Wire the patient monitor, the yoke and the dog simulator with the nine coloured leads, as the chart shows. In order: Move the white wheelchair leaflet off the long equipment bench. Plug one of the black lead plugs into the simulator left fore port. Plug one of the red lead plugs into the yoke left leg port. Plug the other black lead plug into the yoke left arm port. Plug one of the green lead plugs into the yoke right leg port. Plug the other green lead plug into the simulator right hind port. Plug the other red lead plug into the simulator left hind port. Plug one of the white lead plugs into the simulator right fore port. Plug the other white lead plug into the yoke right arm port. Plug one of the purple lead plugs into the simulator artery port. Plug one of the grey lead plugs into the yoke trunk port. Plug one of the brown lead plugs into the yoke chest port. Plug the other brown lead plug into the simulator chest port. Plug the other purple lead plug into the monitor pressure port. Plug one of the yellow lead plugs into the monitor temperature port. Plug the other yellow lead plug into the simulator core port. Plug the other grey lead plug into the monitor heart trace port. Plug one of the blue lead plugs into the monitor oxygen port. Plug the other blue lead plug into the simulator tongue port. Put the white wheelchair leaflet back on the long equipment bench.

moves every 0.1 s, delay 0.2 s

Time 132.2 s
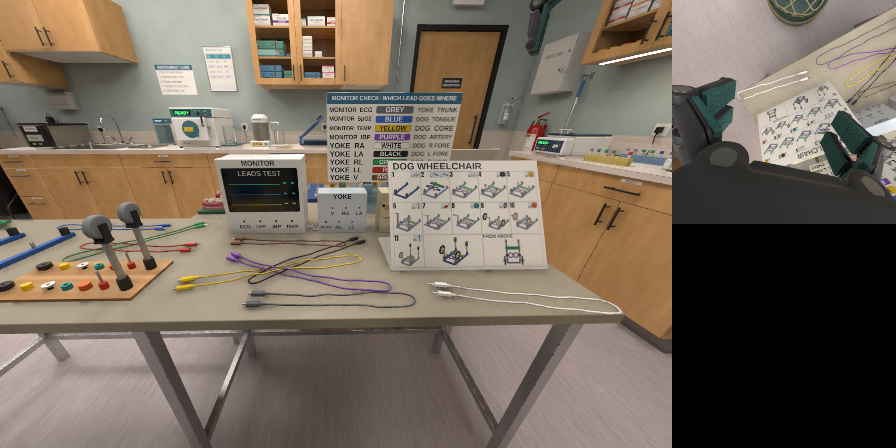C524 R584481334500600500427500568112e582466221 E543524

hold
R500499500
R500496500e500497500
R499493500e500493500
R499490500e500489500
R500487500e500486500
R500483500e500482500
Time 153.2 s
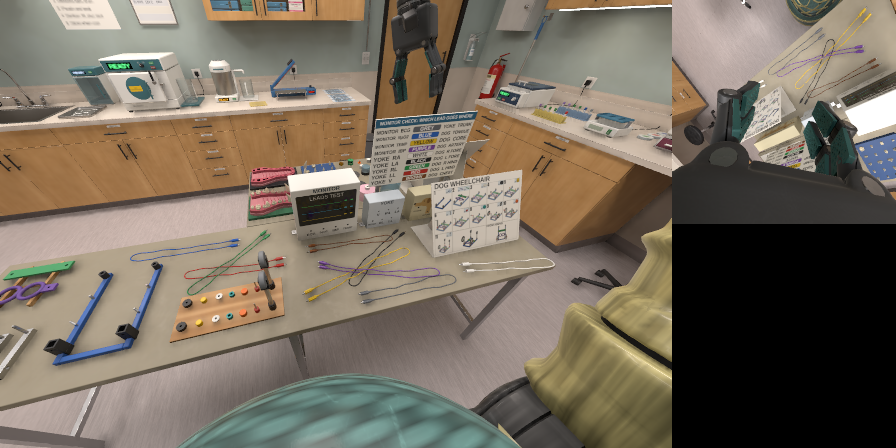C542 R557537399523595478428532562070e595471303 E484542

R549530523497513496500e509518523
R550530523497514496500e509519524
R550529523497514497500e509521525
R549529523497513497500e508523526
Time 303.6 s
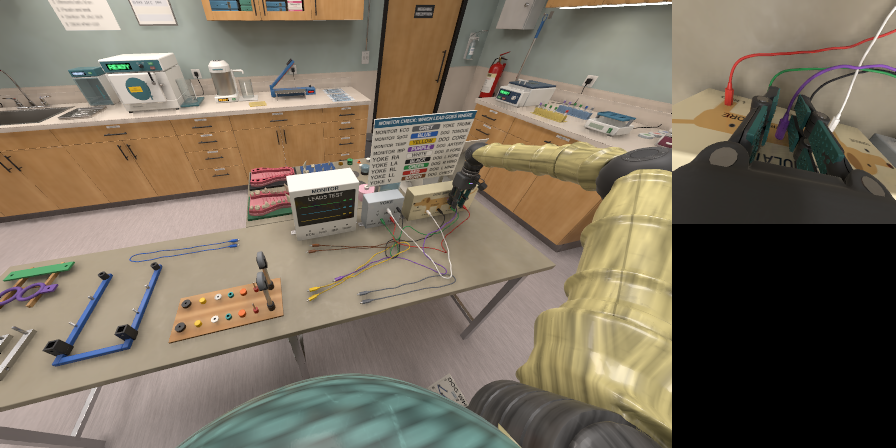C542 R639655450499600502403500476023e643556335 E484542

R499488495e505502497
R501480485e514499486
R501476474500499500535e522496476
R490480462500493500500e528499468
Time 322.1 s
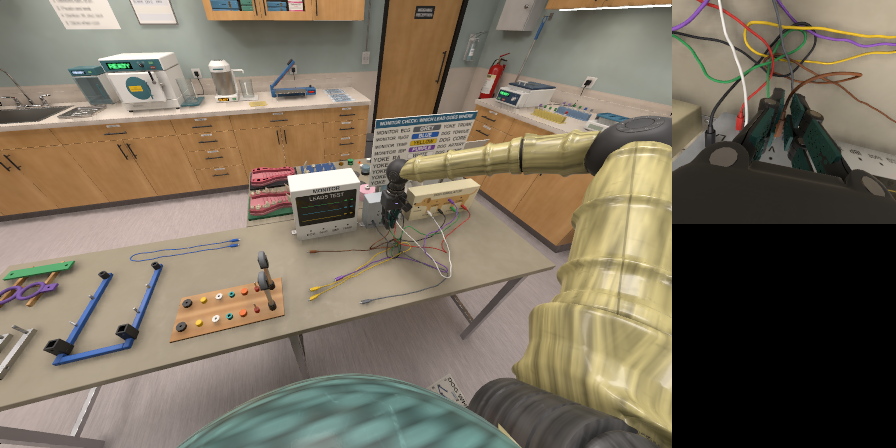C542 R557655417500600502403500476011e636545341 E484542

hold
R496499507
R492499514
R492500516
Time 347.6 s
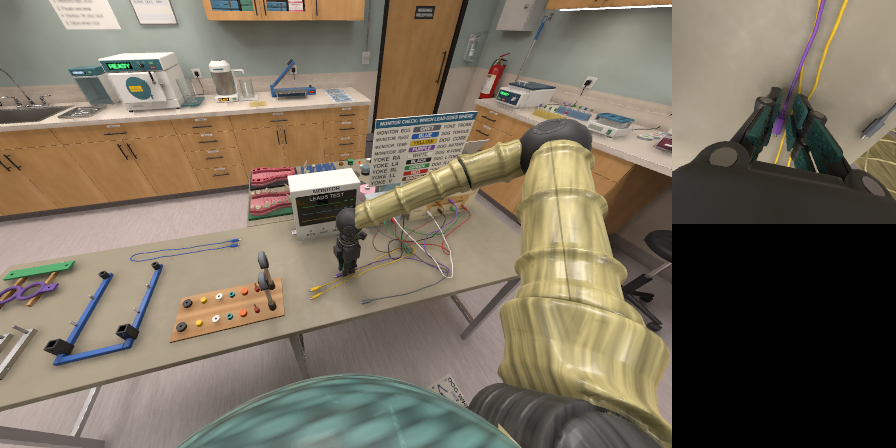C542 R514675374500600500541500409018e614551357 E484542

R499501501
R497500505
R495500508
R495499509
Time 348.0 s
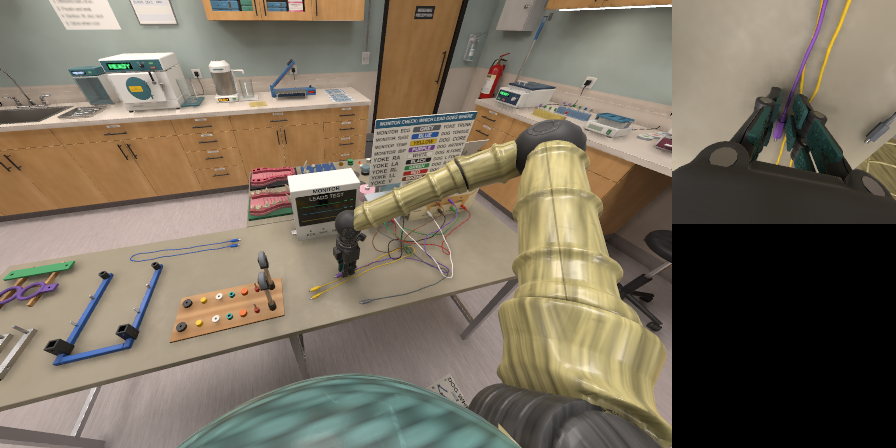C542 R513676375500600500541500409018e612552358 E484542

R496500508
R498501506499500502500
R499502502498500505500
R500503500e510509497
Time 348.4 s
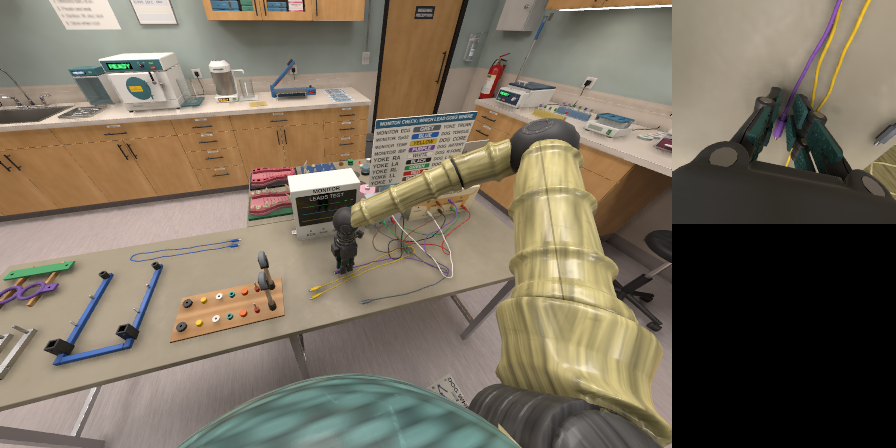C542 R512676379499600499541500409018e611552359 E484542

R501504500
R499503500
hold
R499502500500500500482
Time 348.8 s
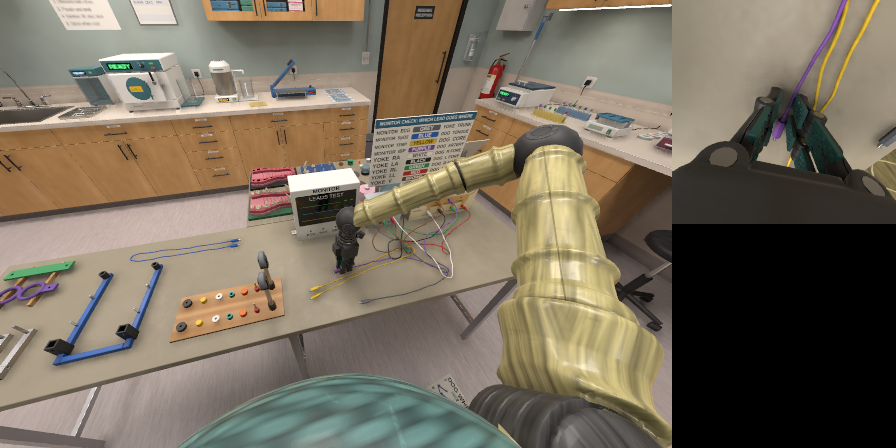C542 R512677379496600498541500409018e613554358 E484542

R500502500
R500502500
hold
hold
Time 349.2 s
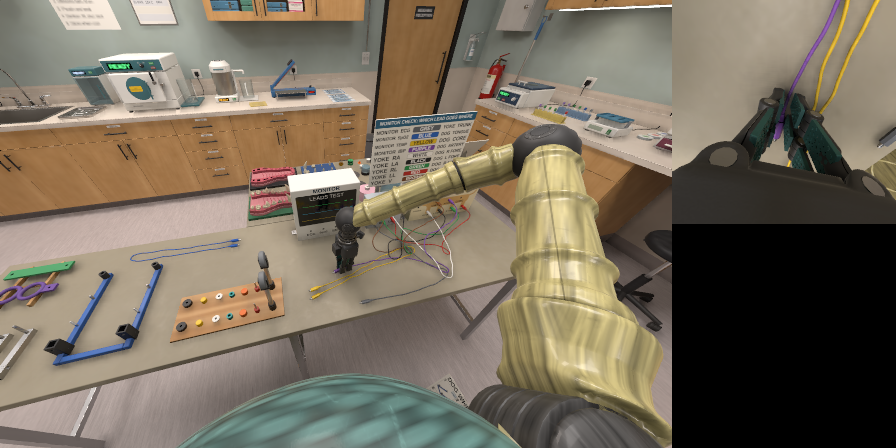C542 R512677379496600498541500409012e613554359 E484542

hold
R500500500500500500510
R500499500500500500506
hold
hold
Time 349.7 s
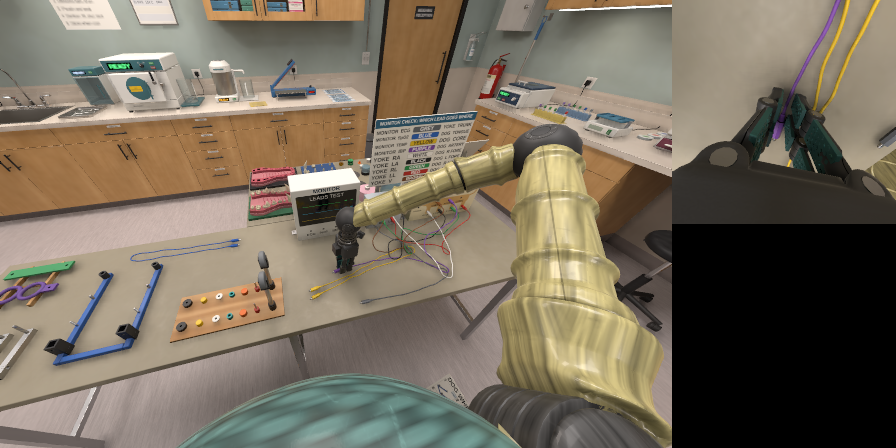C542 R512677379496600498541500409018e613554358 E484542

hold
R501500500
hold
R501502500
R500502500500500500482
hold
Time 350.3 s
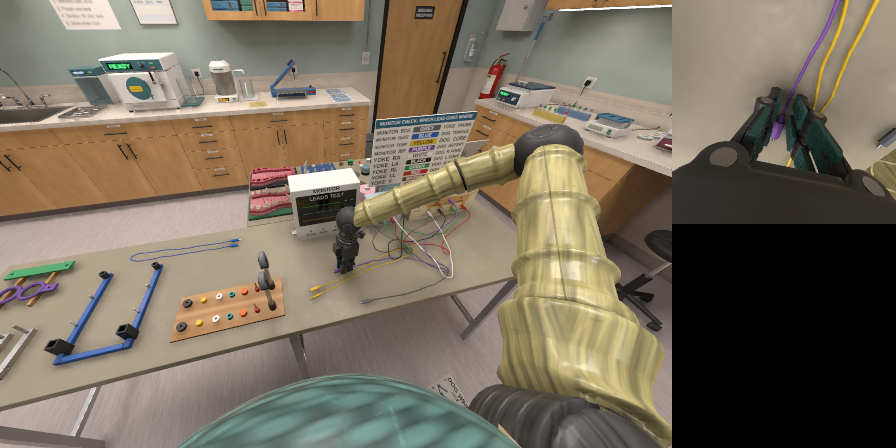C542 R512677379496600498541500409018e613554358 E484542

hold
hold
hold
hold
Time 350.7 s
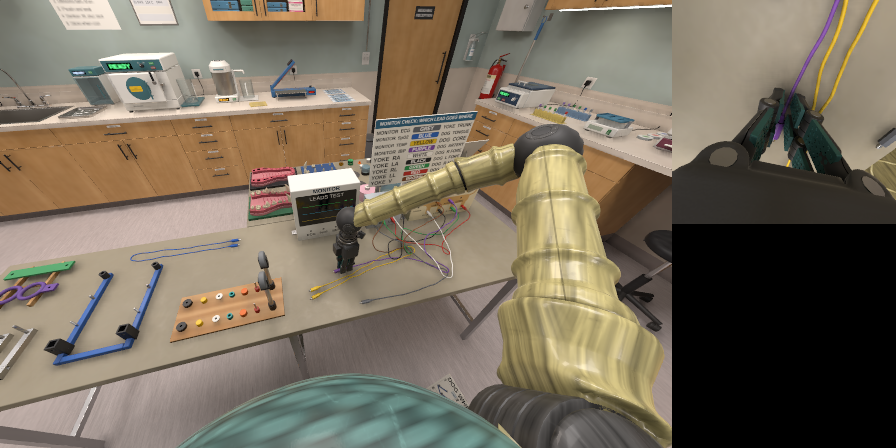C542 R512677379496600498541500409012e613554358 E484542

R500497501
R500490501
R500474500500501500500e508489493
R499463500500504500500e512485490
R499467504500515500500
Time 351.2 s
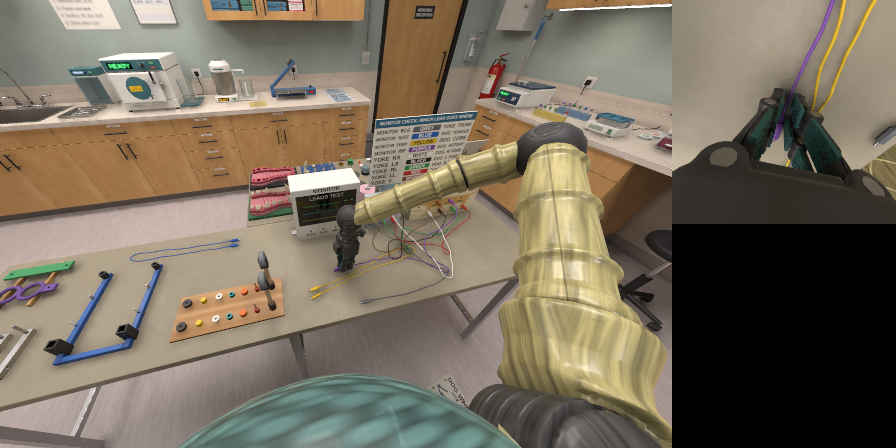C542 R512672379496600498540500409012e615551356 E484542

R499478509500525500500
R499487511500529500500
R499492510500529500500e500496499
R499493510500529500500e500498500
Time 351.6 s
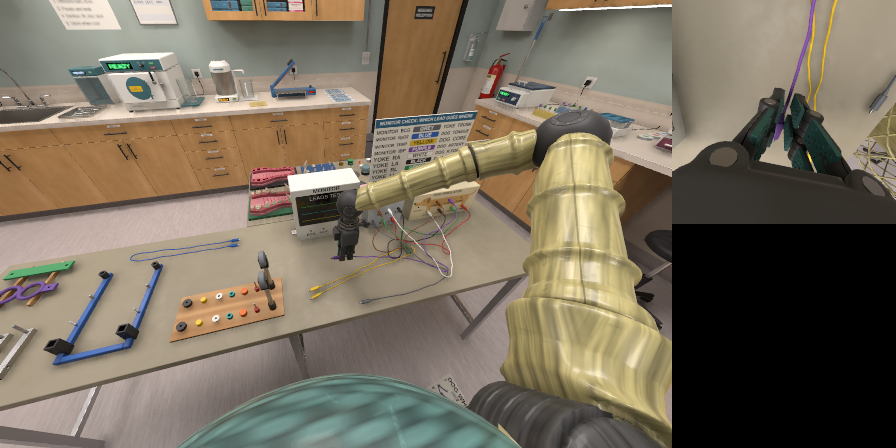C542 R512661382495600500510500400012e617545354 E484542

R499495510500530500500e499496500
R499496510500530500500e497494500
R499497510500529500500e495495501
R499496510500529500500e496496501
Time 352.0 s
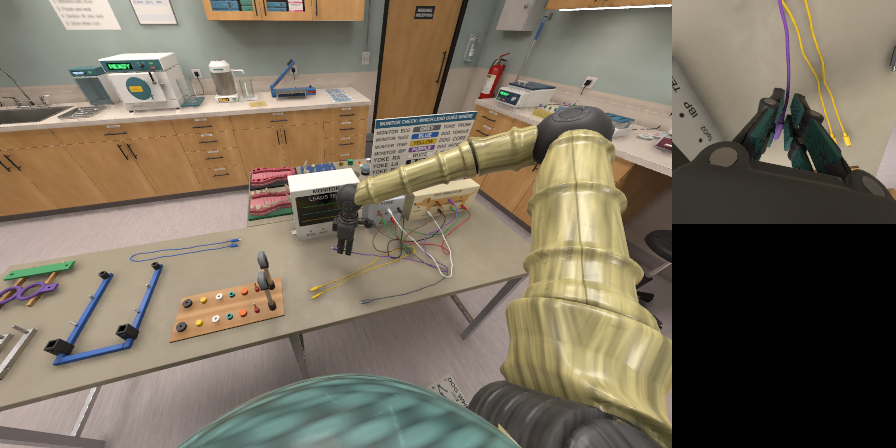C542 R512659387496600501465500406012e616544354 E484542

R499497510500530500500e496495501
R499498511501530500500e494496502
R499499512501529500500e493496502
R499501512500529500500e492497503
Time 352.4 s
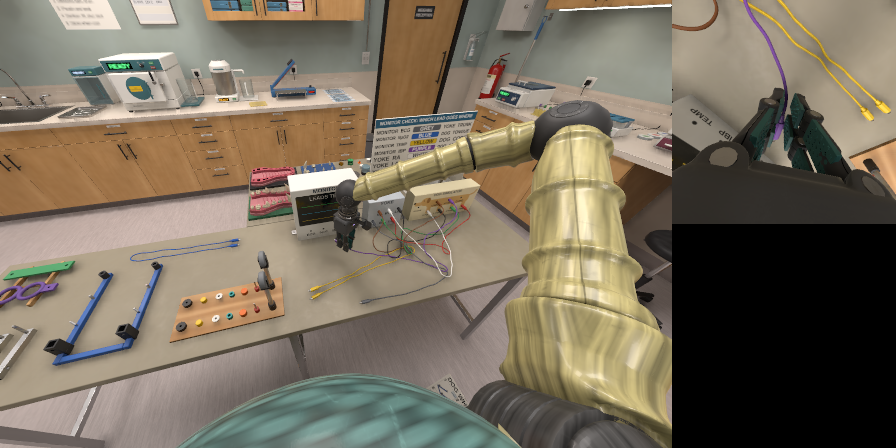C542 R512658392497600503428500431012e614542355 E484542

R498503514500529500500e492499504
R496509519500525500500
R495516521500519500500
R495518519501511500500
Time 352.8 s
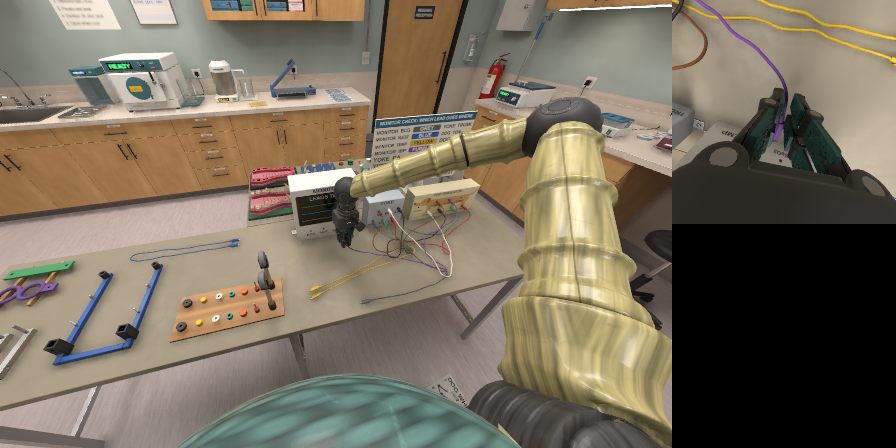C542 R511659398499600504406500466012e609542357 E484542

R496516515
R498508508
hold
hold
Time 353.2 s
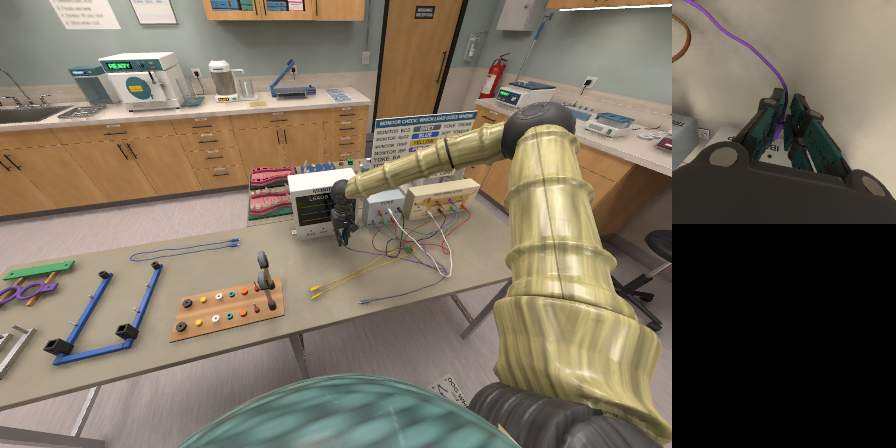C542 R510666405499600505403500476012e604545360 E484542

hold
hold
R496500507
R493500514e495506504
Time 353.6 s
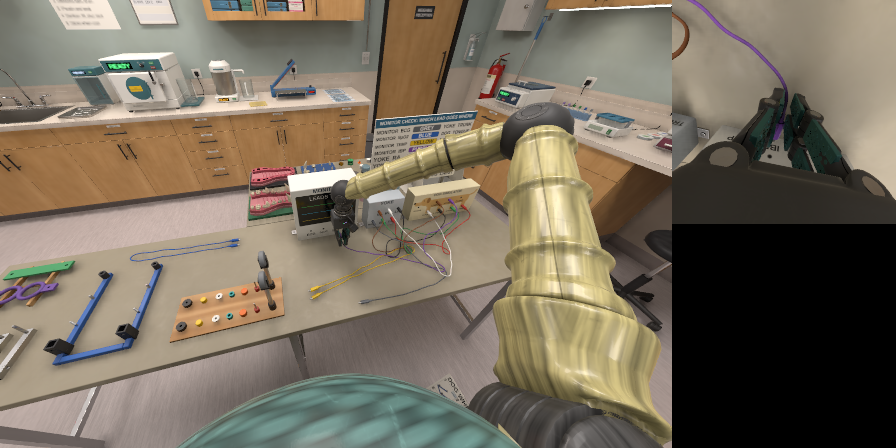C542 R510666405499600505403500476012e604545360 E484542

R493500515
R496500513
R498499509
R498499506
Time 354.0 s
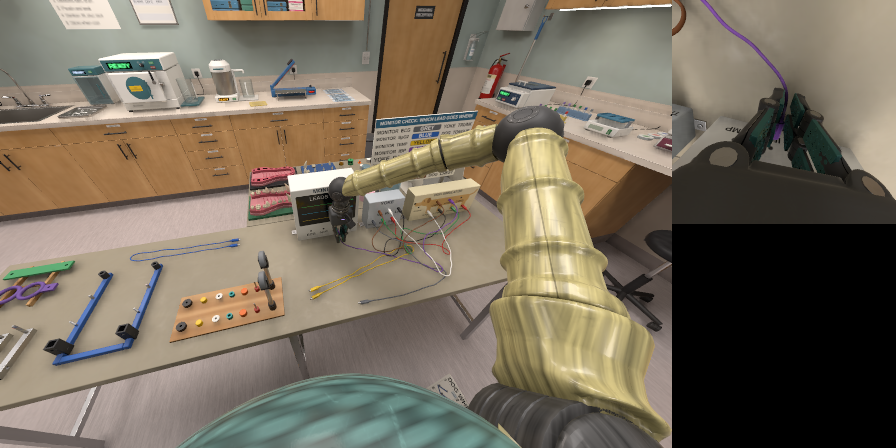C542 R507666411499600505403500476012e601547362 E484542

R498499505
R498500505
R499500504
R499500503
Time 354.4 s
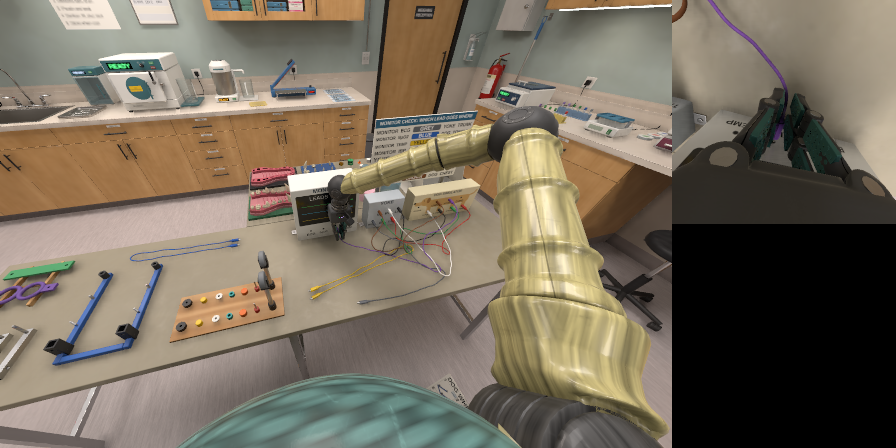C542 R507666413499600505403500476012e599547363 E484542

hold
hold
hold
R499500503502500501500
R498501504503500502500
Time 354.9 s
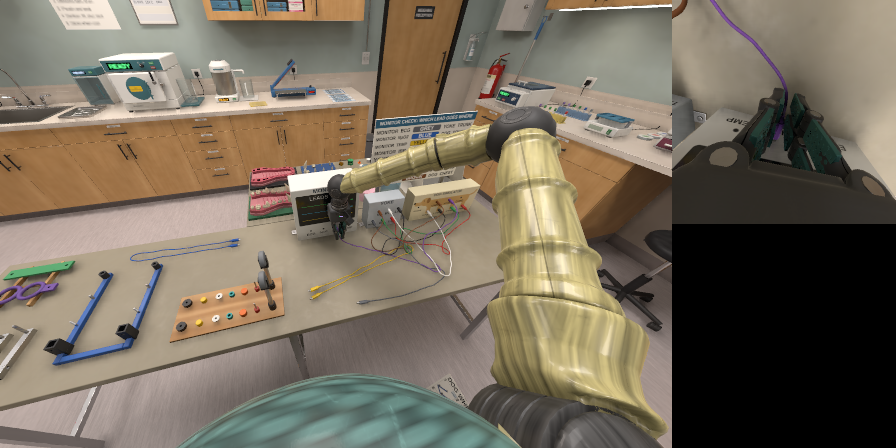C542 R507666414499600505403500475012e599547363 E484542

R498500504503500501500
R498500505503501501500
R498500507
R498499507
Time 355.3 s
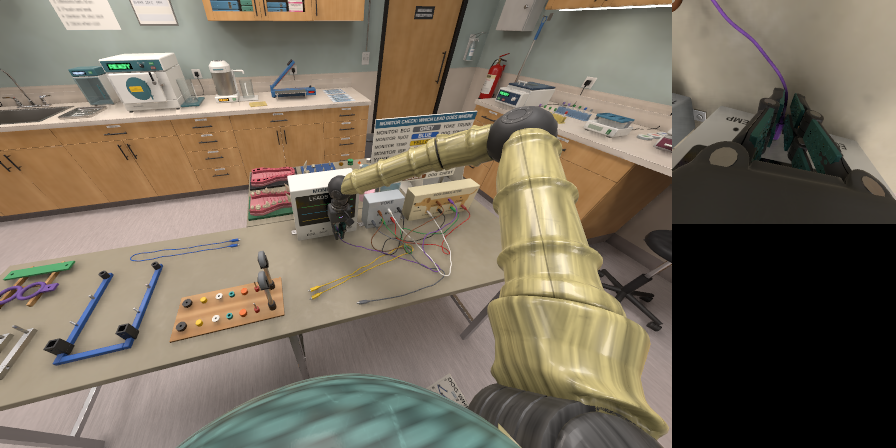C542 R506666415498600508403500476012e599547363 E484542

R498499506
hold
hold
R498499506502500500500
R498499507
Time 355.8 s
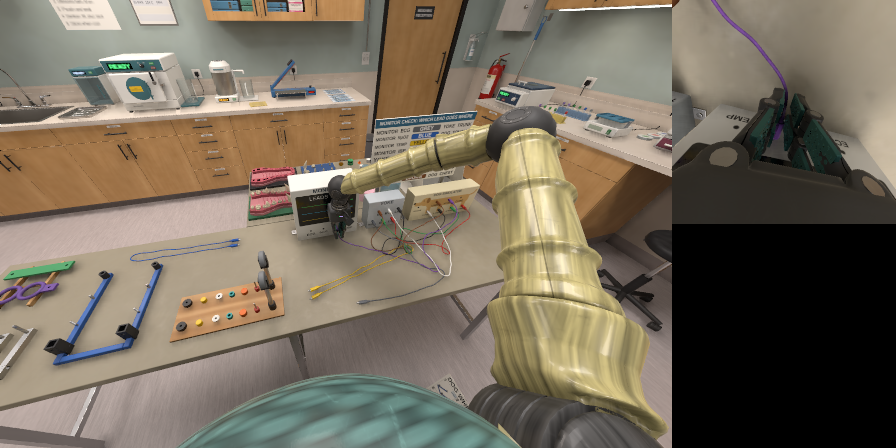C542 R506666416498600508403500476011e599547363 E484542

hold
hold
R499499503499500500500
R499498500497500499500
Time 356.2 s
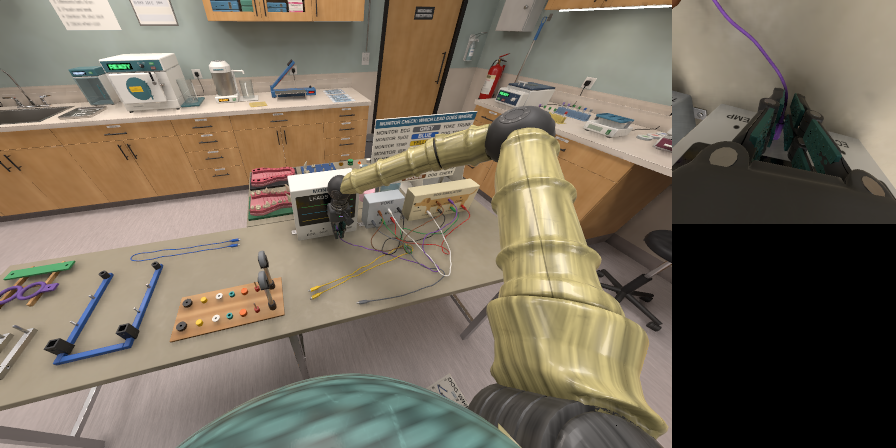C542 R506666416498600508403500476011e598547364 E484542

R499498499498500499500
R499499499499500500511
hold
hold
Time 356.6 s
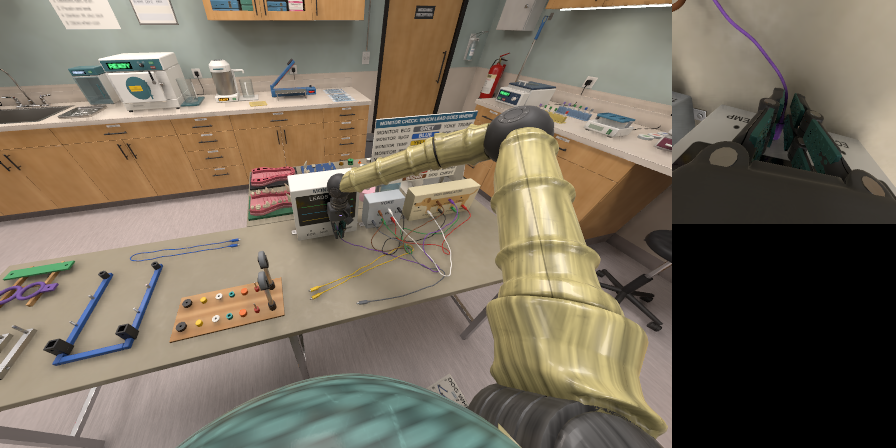C542 R506666416499600505403500476012e598547363 E484542

hold
hold
R501499499e503503500
R500499499
hold
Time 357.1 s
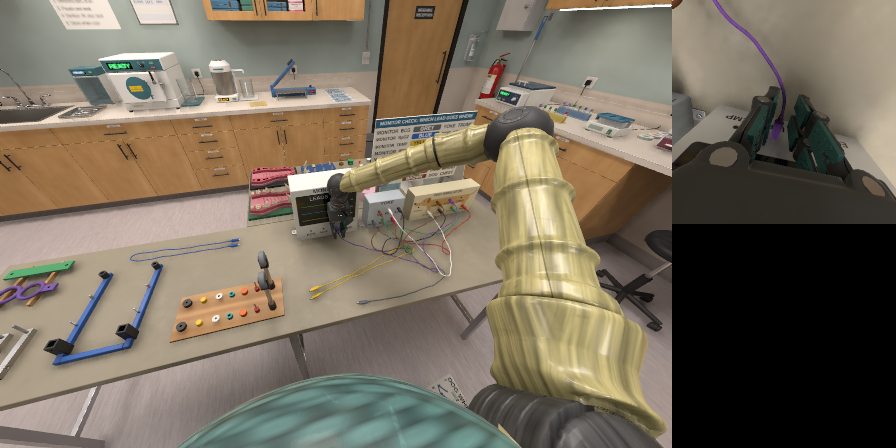C542 R506666415499600504403500476023e599547363 E484542

hold
R499495499
R500488497
R503477489
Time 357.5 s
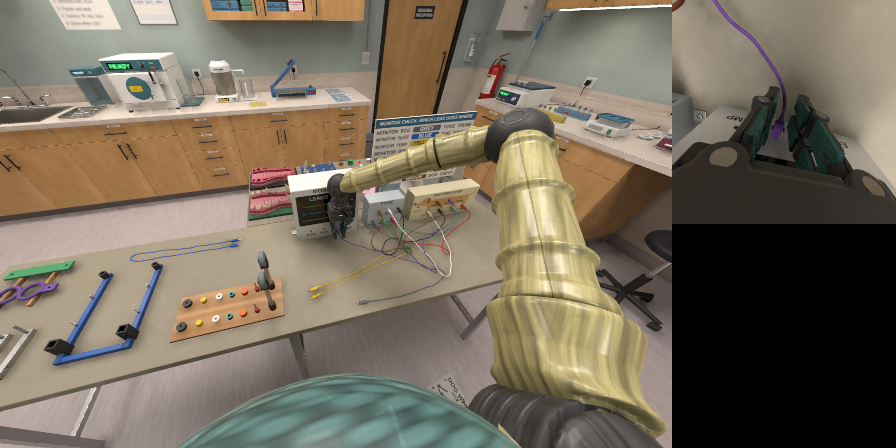C542 R506666415499600504403500476023e599547363 E484542

R504470479500498500535e517483488
R502470469500491500500e519485487
R500476462500483500500e517488488
R495486463500476500500e511492492
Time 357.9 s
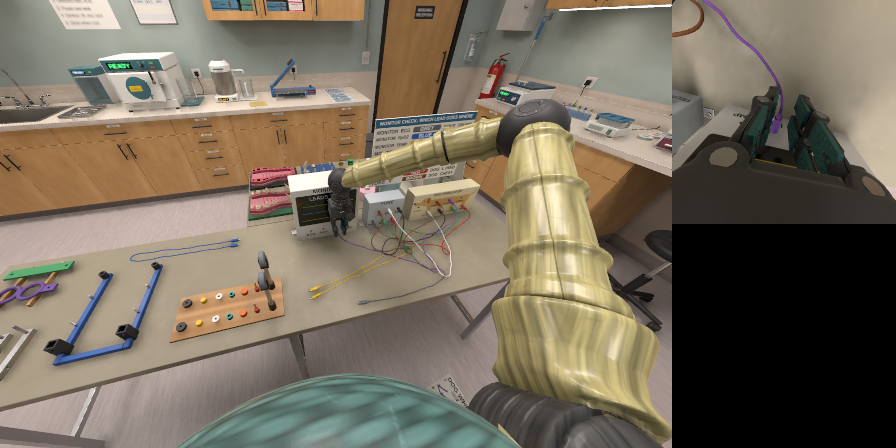C542 R507654407498600505404500471046e605541359 E484542

R492496467499472499500e505498497
R490502470499471499500e502502500
R490504472499472500500e501503501
R491504472500472500500e500503501
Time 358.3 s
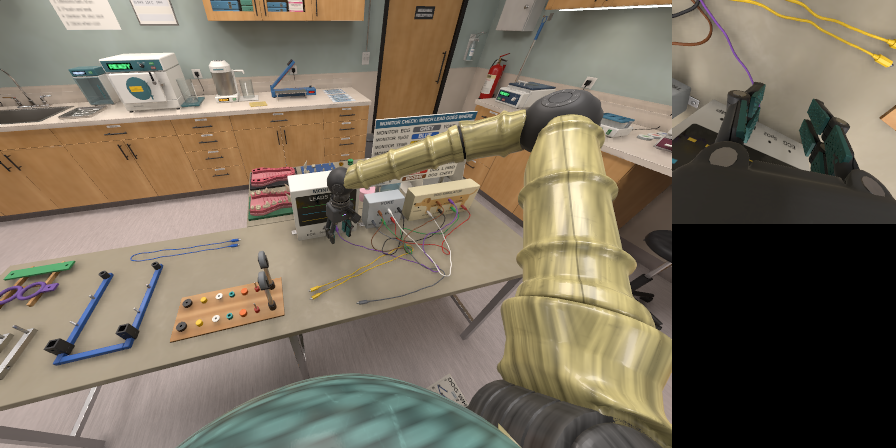C542 R505650394497600504420500440058e608539356 E484542

R491504472500472500500e499502501
R490503473499472500500e497503502
R489503473499472500500e496503503
R490504472500471500500e495502503
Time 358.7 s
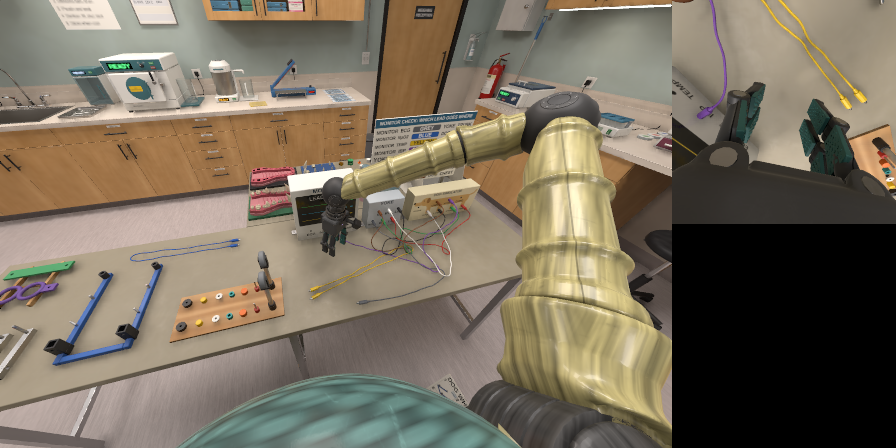C542 R501652382496600503452500412058e608540357 E484542

R491504472500471500500e494502503
R490504473500472500500e493503504
R490506473500473500500e491504505
R491512474499474500500e489507507
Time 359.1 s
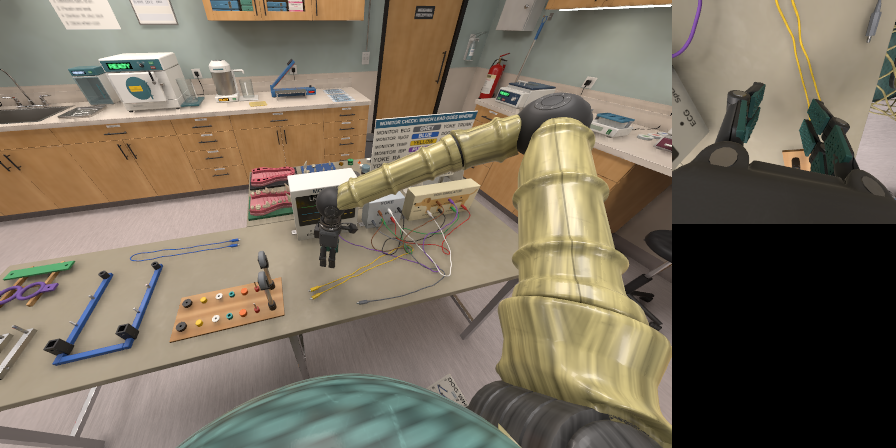C542 R496654368495600501499500400058e605540358 E484542

R492519478499477500500e487509508
R495522487500486500500e489512508
R499521495
R500512499
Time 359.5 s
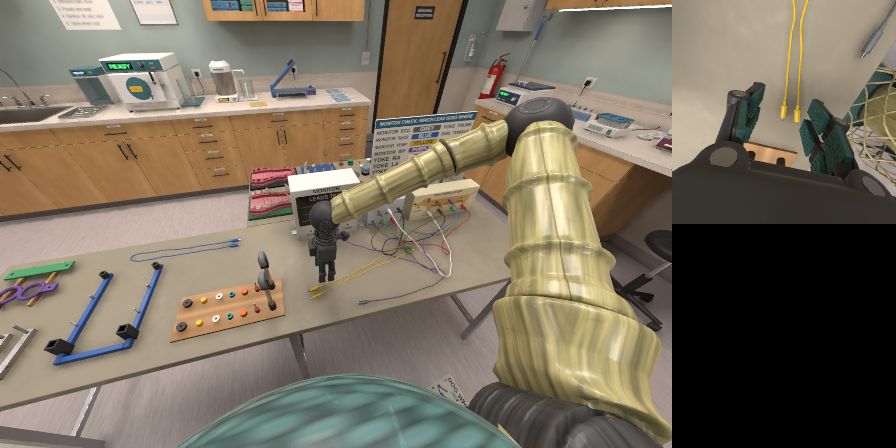C542 R493660359496600499530500405058e600544362 E484542

R500504500
hold
hold
hold
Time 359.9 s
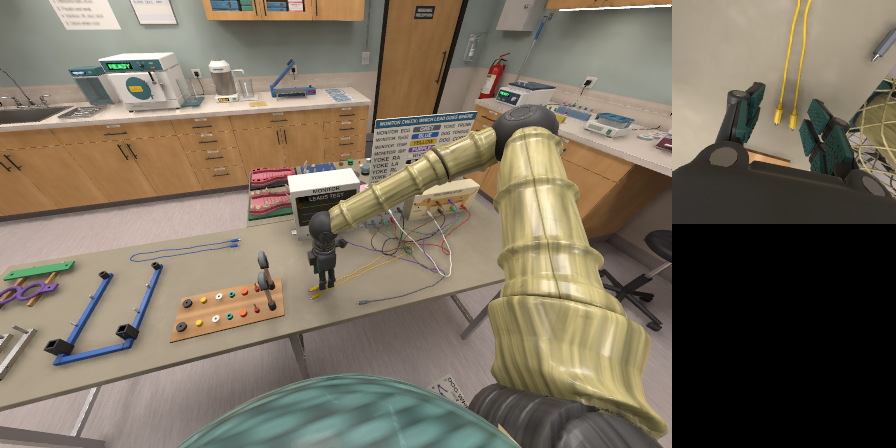C542 R493665359495600499531500405058e599546363 E484542

hold
R500500500
R501500500
hold
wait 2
